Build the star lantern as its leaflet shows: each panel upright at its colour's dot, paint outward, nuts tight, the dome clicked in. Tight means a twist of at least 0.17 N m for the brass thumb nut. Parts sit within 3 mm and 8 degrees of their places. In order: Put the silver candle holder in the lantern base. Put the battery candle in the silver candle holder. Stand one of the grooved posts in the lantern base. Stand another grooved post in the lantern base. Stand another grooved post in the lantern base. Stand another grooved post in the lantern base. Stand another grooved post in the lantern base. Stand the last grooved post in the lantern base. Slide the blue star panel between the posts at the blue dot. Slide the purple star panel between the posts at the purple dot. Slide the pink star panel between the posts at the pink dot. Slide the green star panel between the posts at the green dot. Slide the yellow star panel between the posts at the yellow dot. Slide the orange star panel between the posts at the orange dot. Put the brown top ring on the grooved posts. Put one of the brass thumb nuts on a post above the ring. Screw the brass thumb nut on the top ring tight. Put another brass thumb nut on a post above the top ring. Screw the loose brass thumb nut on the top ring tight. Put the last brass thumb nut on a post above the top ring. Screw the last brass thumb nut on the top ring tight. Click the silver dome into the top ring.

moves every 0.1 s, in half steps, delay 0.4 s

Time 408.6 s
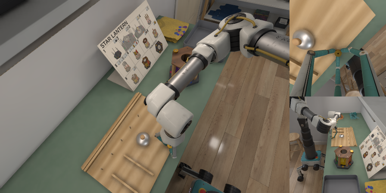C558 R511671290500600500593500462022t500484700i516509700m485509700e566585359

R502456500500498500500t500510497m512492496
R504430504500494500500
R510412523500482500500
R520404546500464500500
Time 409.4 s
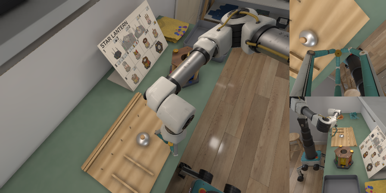C558 R512662291500600500594500465019t500485699i515509699m486509699e567581360

R553410622500406498500
R556420626500404498500
R558436632500402498500
R561452638500402500500
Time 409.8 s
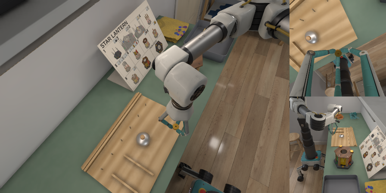C558 R518647306500600500600500502019t500485699i515509699m486509699e583570366

R561468642500402500500
R563482645500402500500
R563492645502404500500
R564498647502404500500
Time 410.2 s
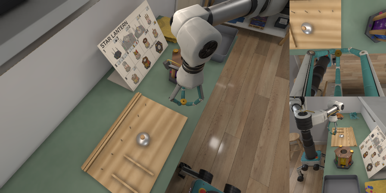C558 R526634327500600500585500552019t500485699i515509699m486509699e605561367

R564498647502406500500
R564498647502406500500
R563498643502408500500
R561500636502410500500
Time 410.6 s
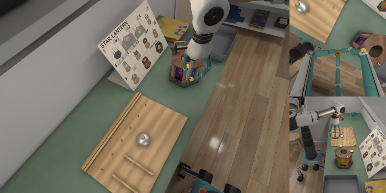C558 R536630351500600499546501589019t500485699i515509699m486509699e624558363

R555500622502420500500
R545502601502432500500
R531506571502450500500
R520514542502470500500
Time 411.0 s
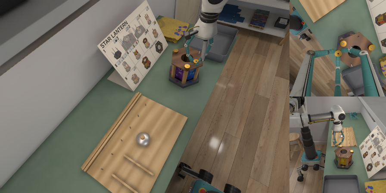C558 R546630375500600499495501600019t500485699i515509699m486509699e633556359

R510516519502484500500
hold
hold
hold
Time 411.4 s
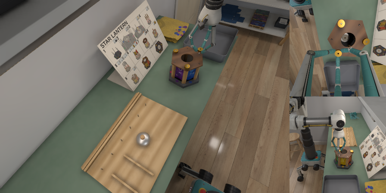C558 R554631394500600499456501590019t500485699i515509699m486509699e635556358

hold
hold
hold
hold
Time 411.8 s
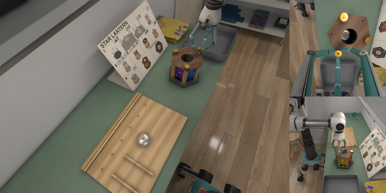C558 R555634396500600500450500587019t500485699i515509699m486509699e636556358

hold
Rt500509497m513492495
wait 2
R500500498
hold
R500502498
R500502496
R500504496
R500504496
R500504496
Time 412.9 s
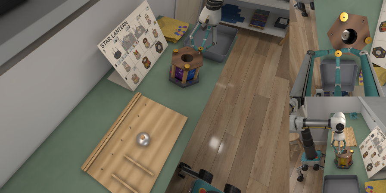C558 R555634397500600500450500587019t500485699i515509699m486509699e635556358

R500504498
hold
hold
hold
